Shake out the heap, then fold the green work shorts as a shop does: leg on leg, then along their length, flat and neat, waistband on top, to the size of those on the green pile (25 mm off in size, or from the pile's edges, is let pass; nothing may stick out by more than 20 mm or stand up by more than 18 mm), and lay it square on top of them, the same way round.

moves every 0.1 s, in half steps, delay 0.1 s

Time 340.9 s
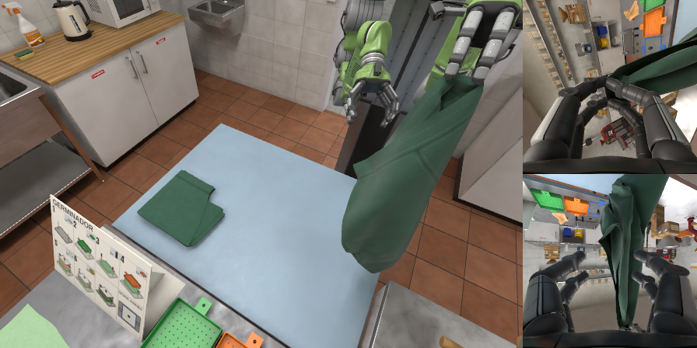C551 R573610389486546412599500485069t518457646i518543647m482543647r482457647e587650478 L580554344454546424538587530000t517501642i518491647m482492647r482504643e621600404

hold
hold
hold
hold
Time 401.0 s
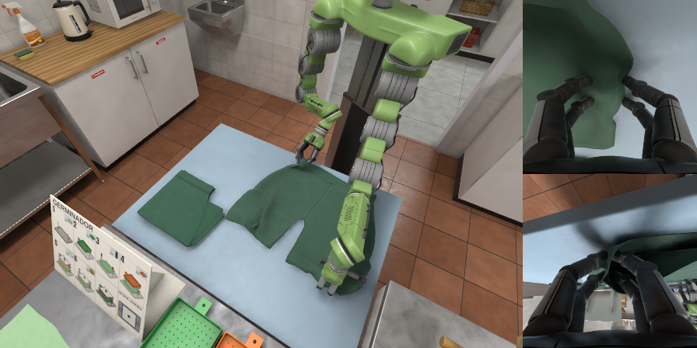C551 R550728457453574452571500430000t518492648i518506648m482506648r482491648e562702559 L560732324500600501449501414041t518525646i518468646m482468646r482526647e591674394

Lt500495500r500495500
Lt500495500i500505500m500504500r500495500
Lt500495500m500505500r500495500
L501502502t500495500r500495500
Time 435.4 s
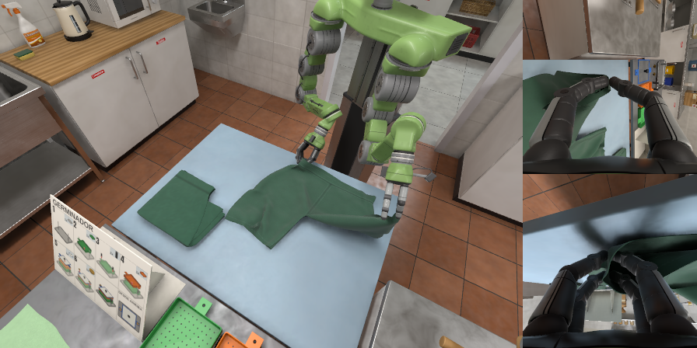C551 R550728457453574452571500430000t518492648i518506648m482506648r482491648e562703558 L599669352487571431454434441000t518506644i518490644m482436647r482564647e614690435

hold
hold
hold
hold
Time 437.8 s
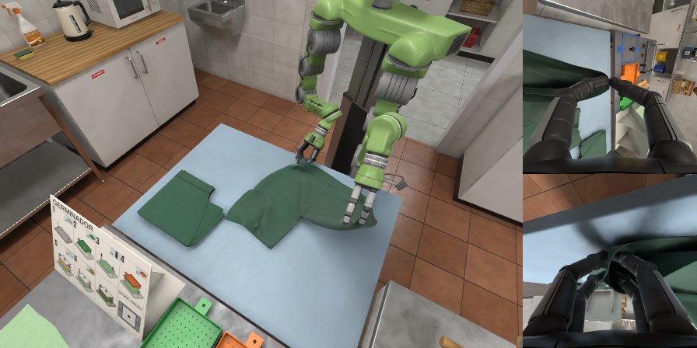C551 R550728457453574452571500430000t518492648i518506648m482506648r482491648e562703558 L564658341472571435461430440000t518505644i518490644m482436647r482564647e599680416

L460494490501502502500
L460496490500502504500
L461496491
L476496496
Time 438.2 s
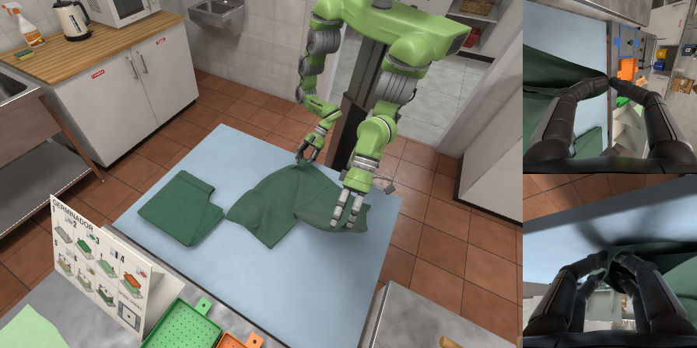C551 R550728457453574453571500430000t518492648i518506648m482506648r482491648e562703558 L555658338470571436462430440000t518505644i518490644m482436647r482564647e595678413

hold
hold
hold
hold
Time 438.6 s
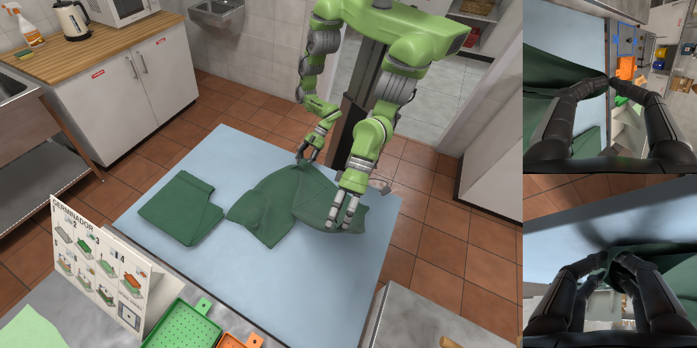C551 R550728457453574452571500430000t518492648i518506648m482506648r482491648e562703558 L554657338470571436462429440000t518505644i518490644m482436647r482564647e594678413

hold
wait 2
L502496503
L503494505
hold
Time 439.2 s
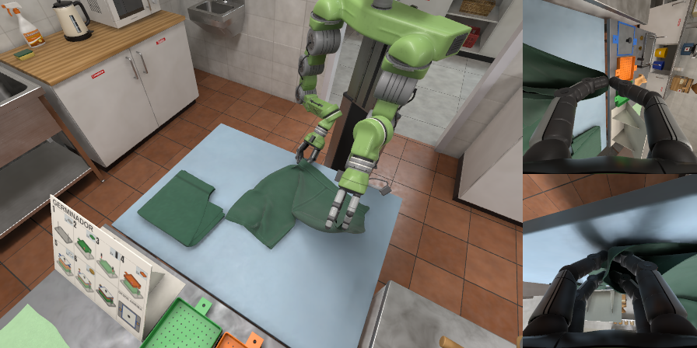C551 R550728457453574452571500430000t518492648i518506648m482506648r482491648e562703558 L554657338470571436462429440000t518505644i518490644m482436647r482564647e594678413

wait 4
Lm500501500r500499500
Lm500514502r500486502
Lm500518503r500482503
Lm500518502r500482502
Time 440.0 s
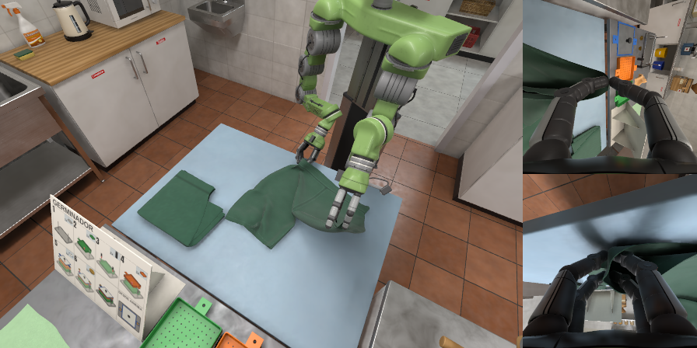C551 R550728457453574452571500430000t518492648i518506648m482506648r482491648e562703558 L554657338470571436462429440000t518505644i518490644m482442648r482558648e594678413

Lm500518501r500482501
Lm500515500r500485500
Lm500512499r500488499
Lm500508498r500492498
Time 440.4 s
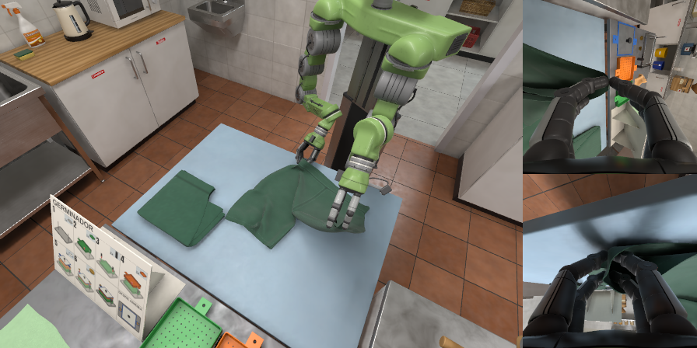C551 R550728457453574452571500430000t518492648i518506648m482506648r482491648e562703558 L554657338470571436462429440000t518505644i518490644m482465649r482535649e594678413

Lm500506498r500494498
hold
hold
hold
L511510491503500498500
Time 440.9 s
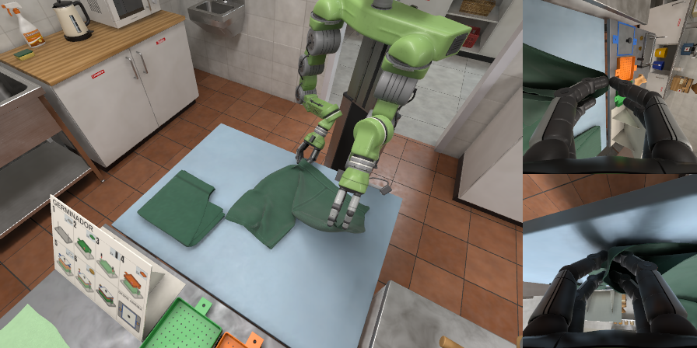C551 R550728457453574452571500430000t518492648i518506648m482506648r482491648e562703558 L554657338470571436462429440000t518505644i518490644m482470647r482530647e594678413

L522520479507500496500
L529524475507500493500
L529524475507500493500
L529524475506498494500
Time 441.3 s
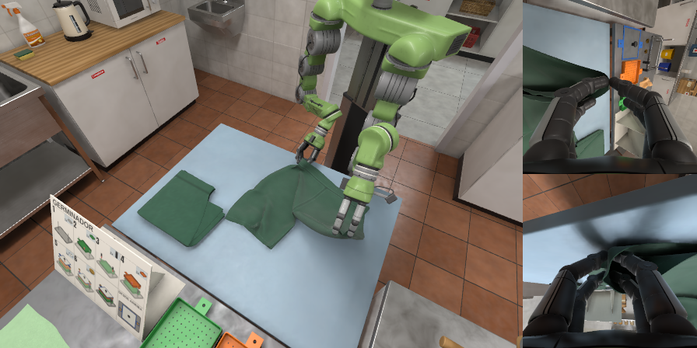C551 R550728457453574453571500430000t518492648i518506648m482506648r482491648e562703558 L559663333473575440459435436000t518505644i518490644m482470647r482530647e597678411

L529524475506498494500
L527526476507498493500
L527524476507498493500
L527524476506500494500
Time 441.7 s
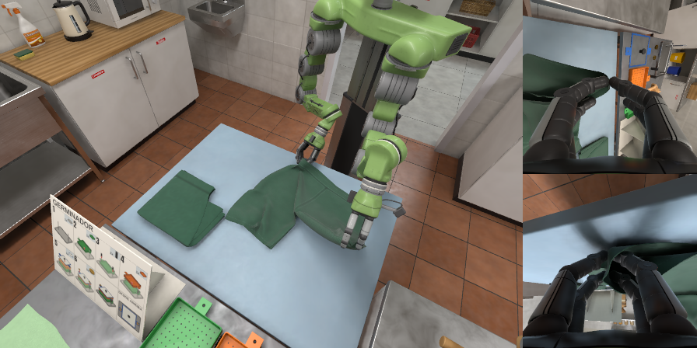C551 R550728457453574452571500430000t518492648i518506648m482506648r482491648e562703558 L565669327477580444457440432000t518505644i518490644m482470647r482530647e599677408

L527526476506500494500
L524528478506498494500
L518534479507498493500
L514538481507500493500
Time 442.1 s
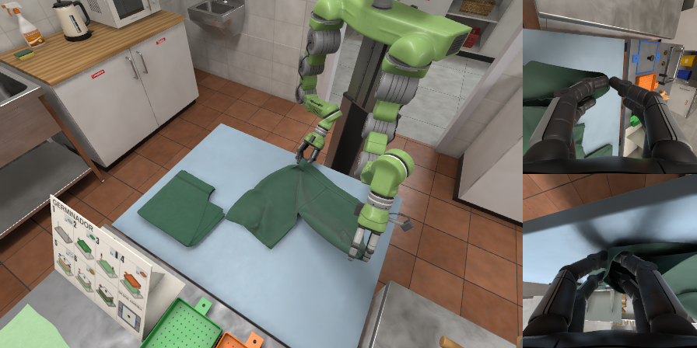C551 R550728457453574452571500430000t518492648i518506648m482506648r482491648e562703558 L570676321481584449455446429000t518505644i518490644m482470647r482530647e600677405

L514538481507500496500
L514538481507498496500
L513538480506498494500
L514538481506500494500
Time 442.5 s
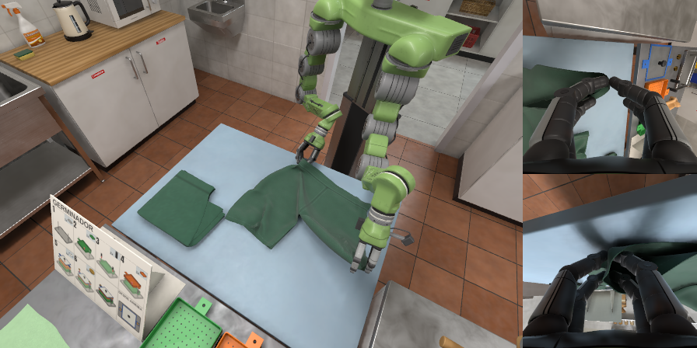C551 R550728457453574452571500430000t518492648i518506648m482506648r482491648e562703558 L573686316485588454453453425000t518506644i518490644m482470647r482530647e601678403

L516538480507500496500
L515538479508500495500
L513538480508500495500
L507538486507500496500
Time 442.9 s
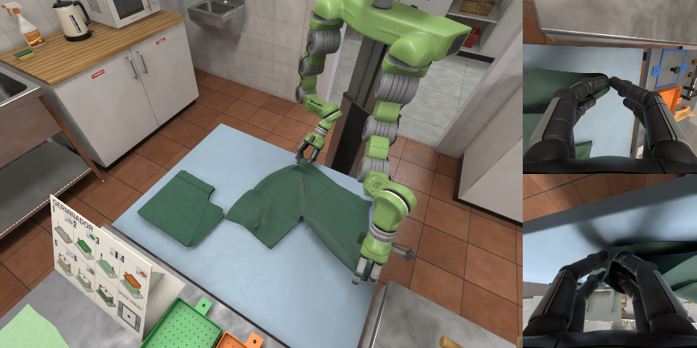C551 R550728457453574452571500430000t518492648i518506648m482506648r482491648e562703558 L576694312488591460451459423000t518505644i518490644m482470647r482530647e602678400

L502538492510500496500
L500540496510500496500
L498540494510500496500
L498542494512500497500
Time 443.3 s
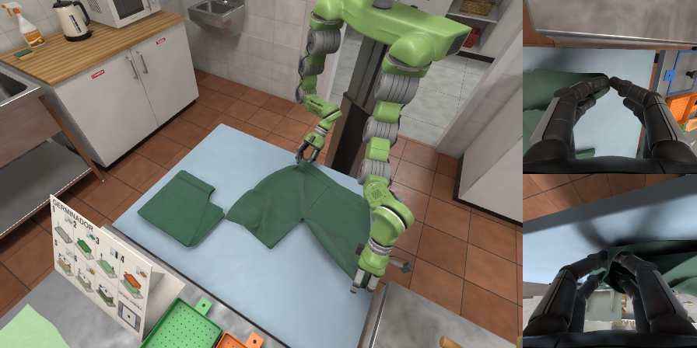C551 R550728457453574452571500430000t518492648i518506648m482506648r482491648e562703558 L576703310491594467450467420000t518505644i518490644m482470647r482530647e601678398

L500538493511500498500
L500540493510500496500
L500540493510500496500
L498540494511500498500
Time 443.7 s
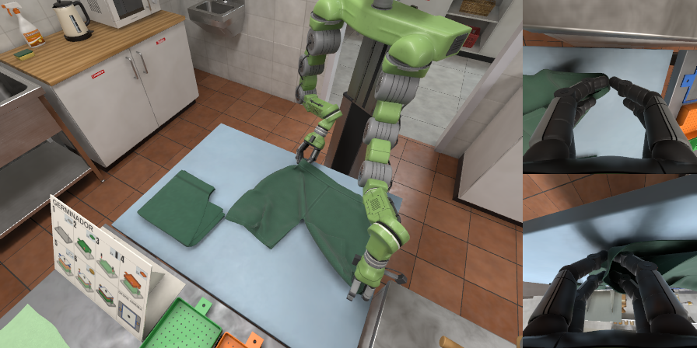C551 R550728457453574452571500430000t518492648i518506648m482506648r482491648e562703558 L576714308493597476450476417000t518506644i518490644m482470647r482530647e600676394

L500540496511500498500
L499534498508500497500
L500526500505500497500
L498522501503500498500
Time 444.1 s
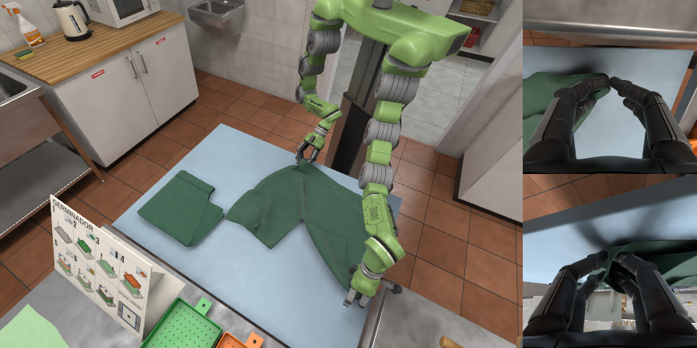C551 R550728457453574452571500430000t518492648i518506648m482506648r482491648e562703558 L576721307495598482449482416000t518505644i518490644m482470647r482530647e600675391

L497522502502500499500
L498522504504500500500
L498524504
L498522501502500499500
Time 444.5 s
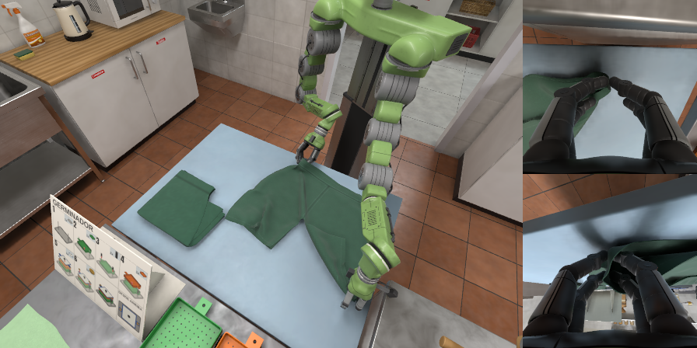C551 R550728457453574452571500430000t518492648i518506648m482506648r482491648e562703558 L575726307496599485449485415000t518505644i518490644m482470647r482530647e599675390

L499522503503500498500
L499510503
hold
L500500504
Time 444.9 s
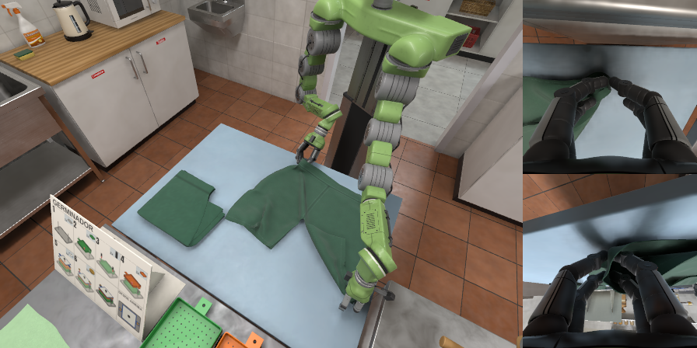C551 R550728457453574452571500430000t518492648i518506648m482506648r482491648e562703558 L575729307497599486449487415000t518505644i518490644m482471647r482530647e599674389

hold
hold
L502500496501500502500
L505500490503500501500
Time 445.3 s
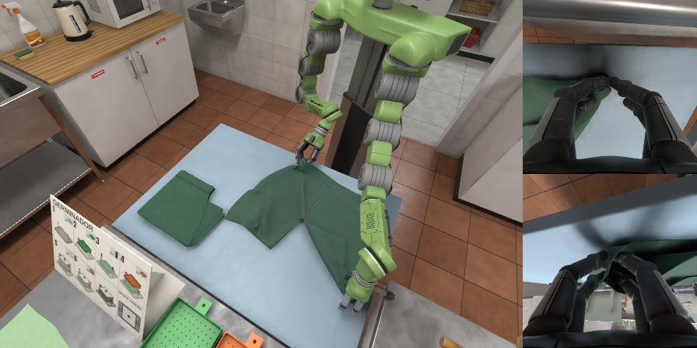C551 R550728457453574452571500430000t518492648i518506648m482506648r482491648e562703558 L575730307496599487449487415000t518505644i518490644m482471647r482530647e599674389

L507500486
L507500486502500499500
L509500487502500499500
L507500488502498499500
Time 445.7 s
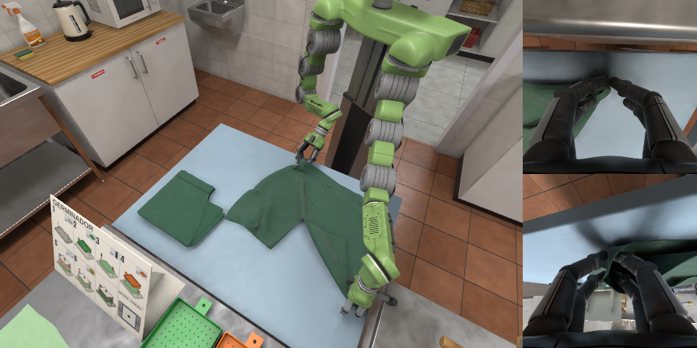C551 R550728457453574452571500430000t518492648i518506648m482506648r482491648e562703558 L576730304497599489449489415000t518506644i518490644m482471647r482530647e599670385

hold
hold
hold
L501496502
Lt500517502i500488502
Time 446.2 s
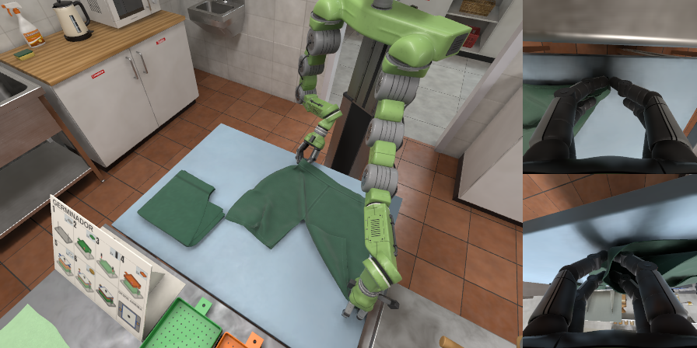C551 R550728457453574452571500430000t518492648i518506648m482506648r482491648e562703558 L577730303497599490450490414000t518506644i518490644m482471647r482530647e599668384

hold
Lt500518502
L499498503500502500500t500513501i500488502
Li500490501
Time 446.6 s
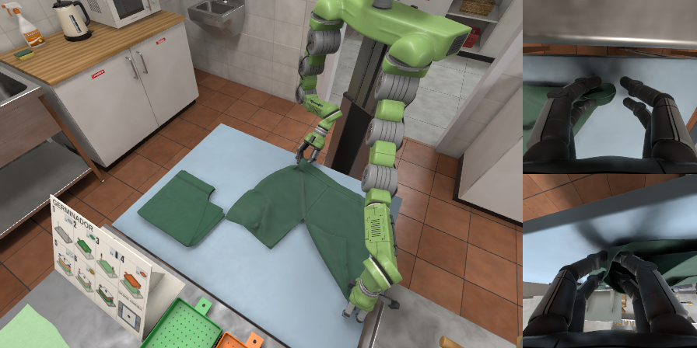C551 R550728457453574453571500430000t518492648i518506648m482506648r482491648e562703558 L577730303497599490449490414030t518525647i518478646m482471647r482530647e599668384

L499498503500500500500
L502498503
hold
hold
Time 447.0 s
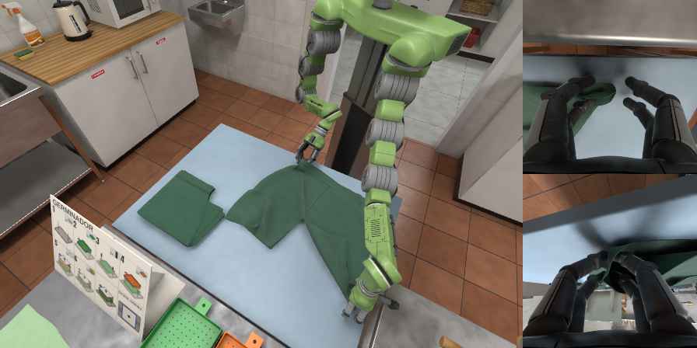C551 R550728457453574452571500430000t518492648i518506648m482506648r482491648e562703558 L577730303497599490449490414042t518529647i518471647m482471647r482530647e599668384

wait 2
L497486499
L495476496
L496470493
L498470497
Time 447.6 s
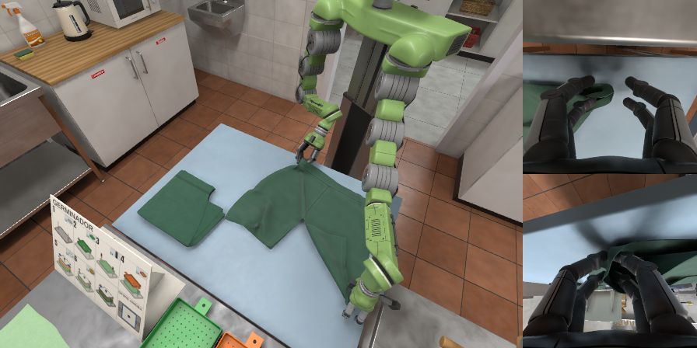C551 R550728457453574452571500430000t518492648i518506648m482506648r482491648e562703558 L576727301497599490449490414042t518529647i518471647m482471647r482530647e598666382

L499464510497500499500
L500462526496500500500
L501460535494500502500
L504458536495500503500
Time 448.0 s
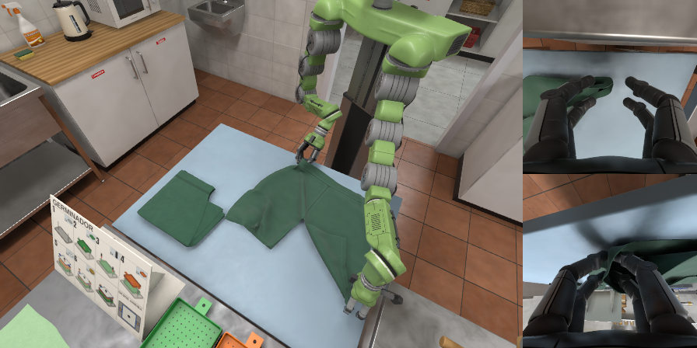C551 R550728457453574453571500430000t518492648i518506648m482506648r482491648e562703558 L576719305497599486449487415042t518529647i518471647m482471647r482530647e598670387

L503460534495500503500
L504464536496500500500
L508470550
L513478565502500499500
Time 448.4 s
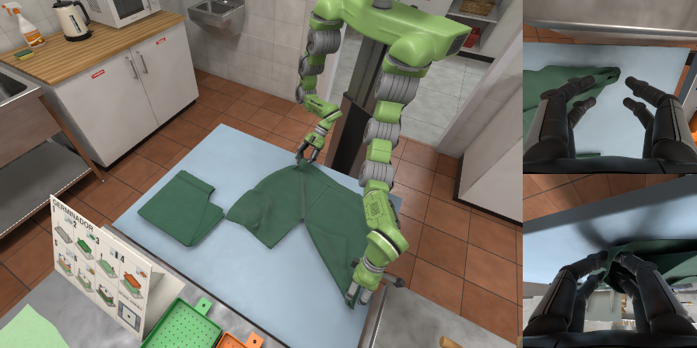C551 R550728457453574453571500430000t518492648i518506648m482506648r482491648e562703558 L576711313495598483449483415042t518529647i518471647m482471647r482530647e600674394

L517482575504500500500
L518484576506500498500
L517484575506500498500
L515486569506500498500
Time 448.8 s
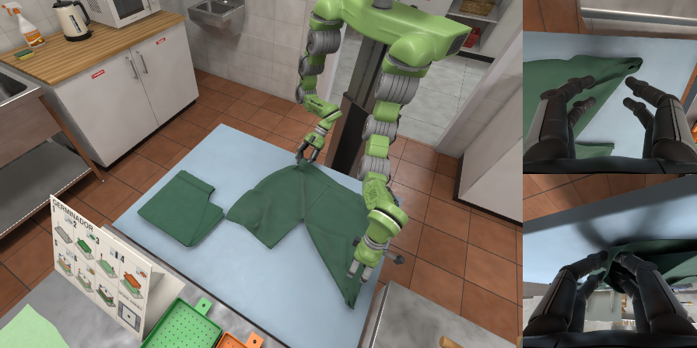C551 R550728457453574453571500430000t518492648i518506648m482506648r482491648e562703558 L580708328496599485450484415042t518529647i518471647m482471647r482530647e603678405

L509492544
hold
L500498504
hold
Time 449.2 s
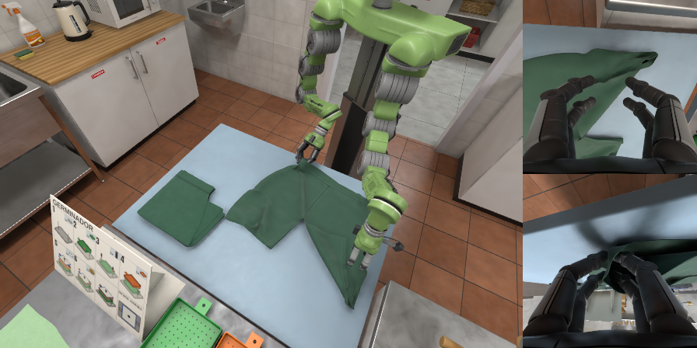C551 R550728457453574453571500430000t518492648i518506648m482506648r482491648e562703558 L581707334496599486449486415042t518529647i518471647m482471647r482530647e604678409

hold
hold
hold
L498508527502498499500t500495500i500506500m500506500r500494500e503500524
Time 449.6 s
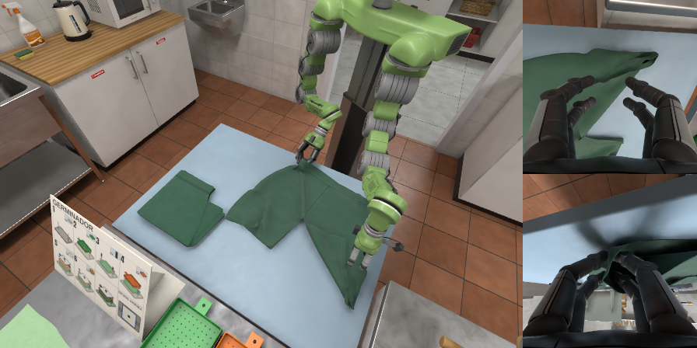C551 R550728457453574452571500430000t518492648i518506648m482506648r482491648e562703558 L581707334496599487449487415042t518529647i518471647m482471647r482530647e604678409

Re499490503 L493518552504496500500e506504543
Re501498502 L490522563504496500500t500495500e507506552
Re500506500 L492522562504496500500t500492498i500511497m500511497r500489497e508510550
Re502506499 L492520562504496500500t500499500i500501500m500501500r500499500e508508547
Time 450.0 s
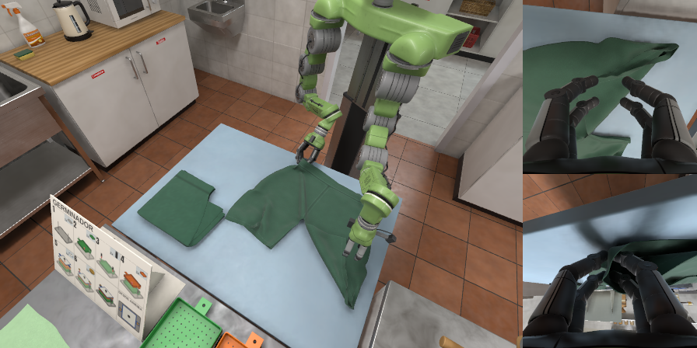C551 R550728457453574452571500430000t518492648i518506648m482506648r482491648e562702559 L579711345497599489452489413029t518523646i518478647m482478646r482522647e605679419

Re502506499 L491524560506496498500e507504545
L489530557508494497500
L488534555511492498500
L488536555512492497500
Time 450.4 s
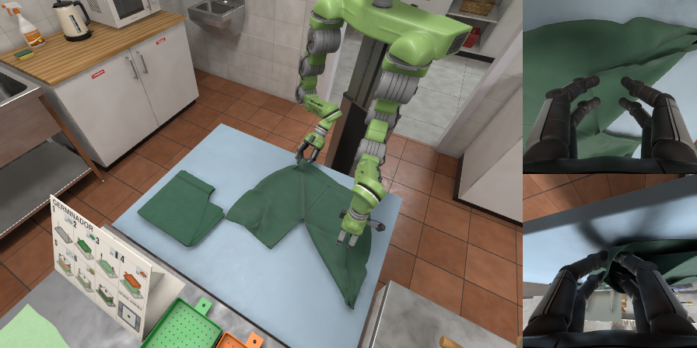C551 R550728457453574452571500430000t518492648i518506648m482506648r482491648e562703558 L576719359499600495457495410030t518523647i518477647m482477647r482523647e606682428

Re500502500 L489534550512494497500e504500526
L494522532e502496515
Re499496503 Le502496506
hold
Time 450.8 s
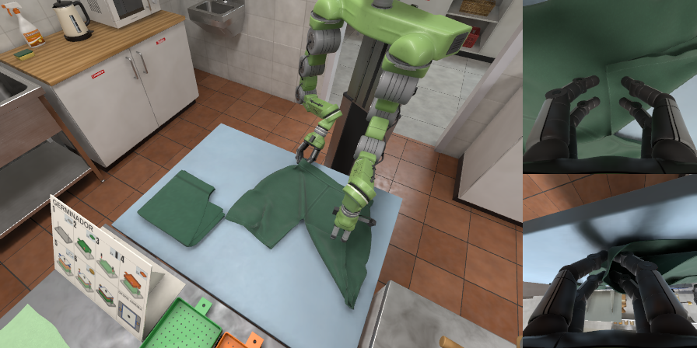C551 R550728457453574452571500430000t518492648i518506648m482506648r482491648e562703558 L575723365500600500458500409030t518523647i518477647m482477647r482523647e607682431

hold
hold
hold
L488496510490496504500t500505500i500495500m500495500r500505500
L476494518479494508500t500510500i500490500m500490500r500510500
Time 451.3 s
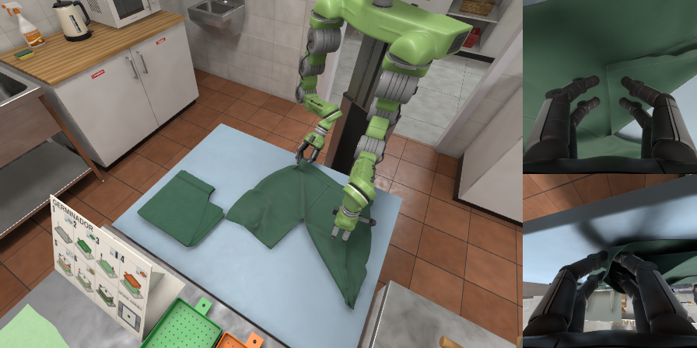C551 R550728457453574452571500430000t518492648i518506648m482506648r482491648e562703558 L575723364500600499459499409030t518523647i518477647m482477647r482523647e607683433

L473492522473494510500
L473492522473494510500
L473494522474494512500
L474496519474494512500
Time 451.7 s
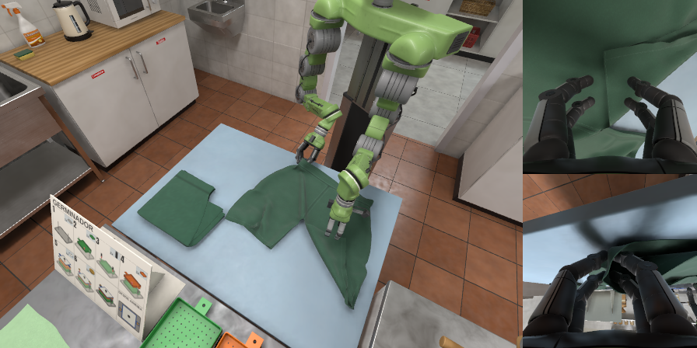C551 R550728457453574452571500430000t518492648i518506648m482506648r482491648e562703558 L569721368494598480464479409049t518533647i518468647m482468647r482532647e611690442

L476502515478496510500
L479512511482498509500
L481518507484498508500
L481520507484496508500
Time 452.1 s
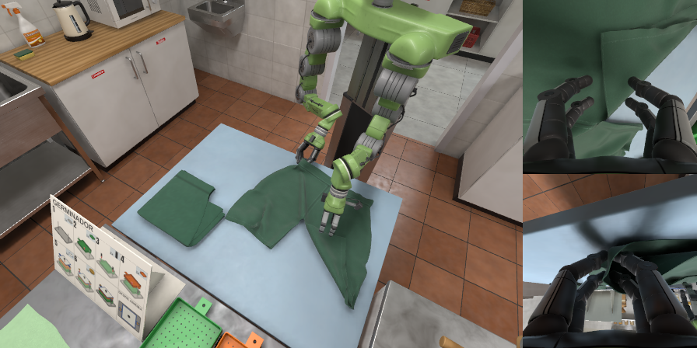C551 R550728457453574452571500430000t518492648i518506648m482506648r482491648e562703558 L563723370488593464468462413050t518533647i518467647m482467647r482533647e615694449

L482518509481496507500
L483516506483498506500
L486510497489500505500
L489504486
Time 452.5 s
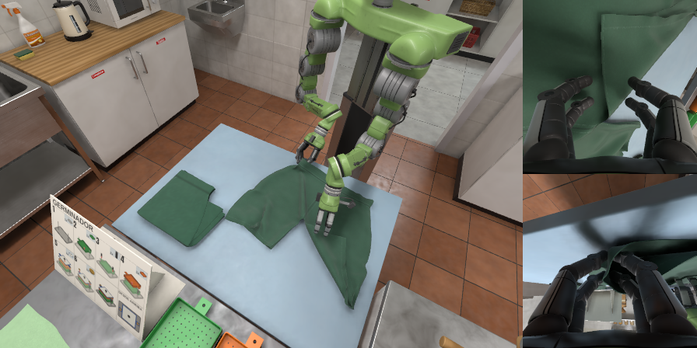C551 R550728457453574452571500430000t518492648i518506648m482506648r482491648e562703558 L559726371485587453472451418050t518533647i518467647m482467647r482533647e619697453

L492502479
L493500478
L492498479
L492498479
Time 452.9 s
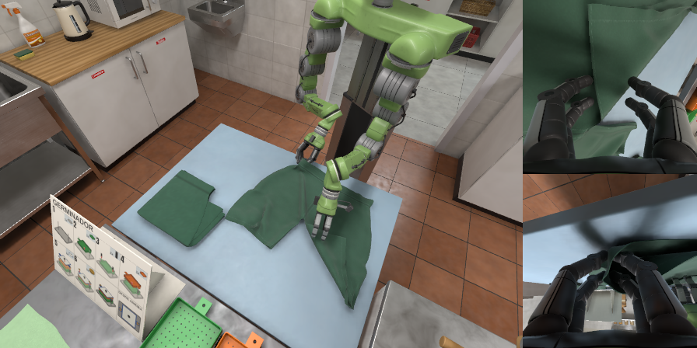C551 R550728457453574452571500430000t518492648i518506648m482506648r482491648e562703558 L557727366484587453472450418050t518533647i518467647m482467647r482533647e616697450

L492498479
L495500482
L507500486
L523498488
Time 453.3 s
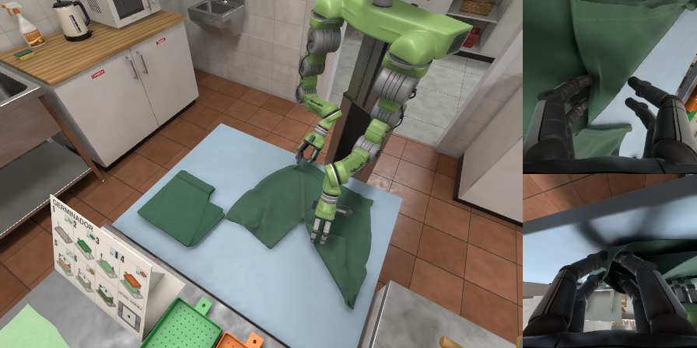C551 R550728457453574452571500430000t518492648i518506648m482506648r482491648e562703558 L556727362484587453472450418050t518533647i518467647m482467647r482533647e613697447

L531498490
L531498490
L530498491
L530498491
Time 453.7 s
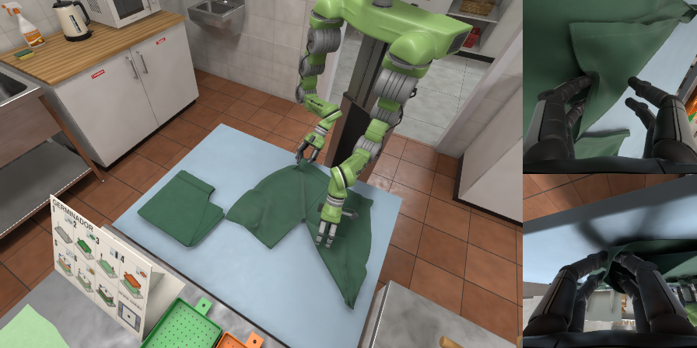C551 R550728457453574452571500430000t518492648i518506648m482506648r482491648e562703558 L562727359484587453472450418050t518533647i518467647m482467647r482533647e615697448

L530500491
L531500490
L531498490
L528498492
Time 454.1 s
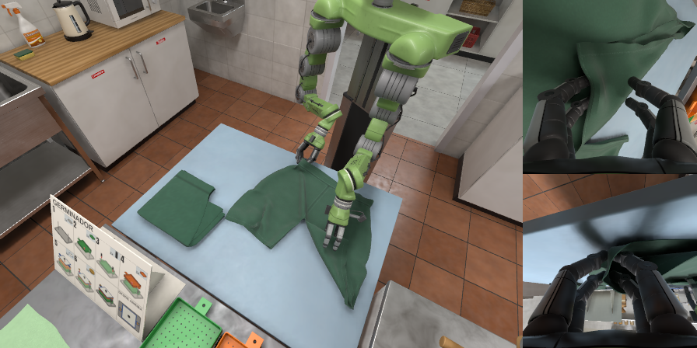C551 R550728457453574452571500430000t518492648i518506648m482506648r482491648e562703558 L568727357484587453472450418050t518533647i518467647m482467647r482533647e616697449

L518498495
hold
hold
hold
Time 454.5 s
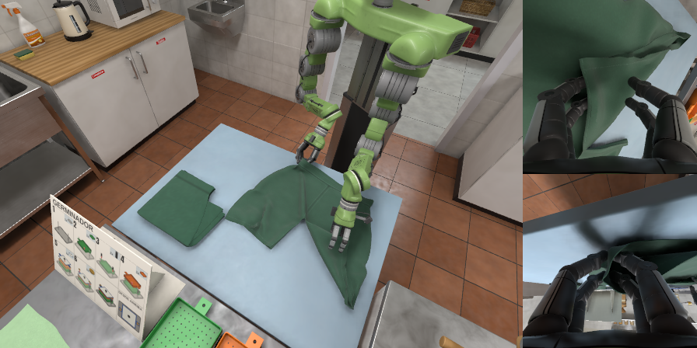C551 R550728457453574452571500430000t518492648i518506648m482506648r482491648e562703558 L571727356484587453472450418050t518533647i518467647m482467647r482533647e616697450

hold
hold
L500500500
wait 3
L501500502t500495500i500506500m500505500r500494500
L502500503
L502500506t500495500m500505500
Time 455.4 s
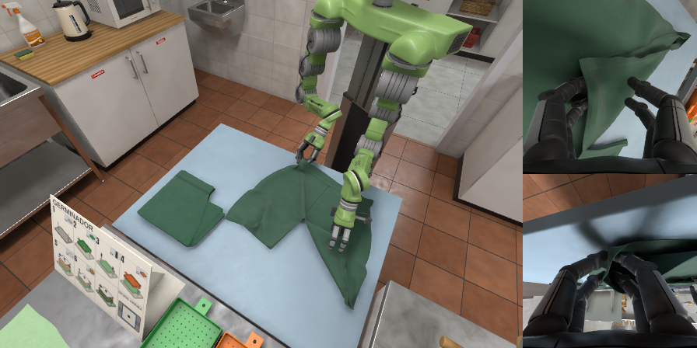C551 R550728457453574452571500430000t518492648i518506648m482506648r482491648e562703558 L571727356484587453472450418043t518530647i518471647m482470647r482529647e616697450

Lt500495500i500506500m500506500r500494500
L502500503t500495500i500506500m500506500r500494500
L502502503t500495500i500506500m500506500r500494500
L502502503t500495500i500506500m500506500r500494500
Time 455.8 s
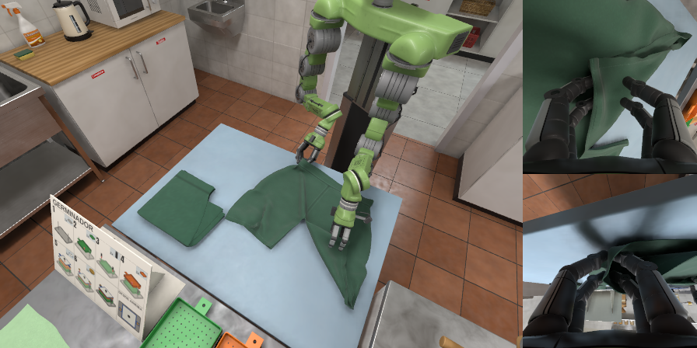C551 R550728457453574452571500430000t518492648i518506648m482506648r482491648e562703558 L572728357484587452472450418030t518524647i518477647m482476647r482523647e616697451

L502500503t500495500i500506500m500506500r500494500
L503500505t500495500i500506500m500506500r500494500
Lt500495500i500506500m500506500r500494500
L500500504t500495500i500506500m500506500r500494500
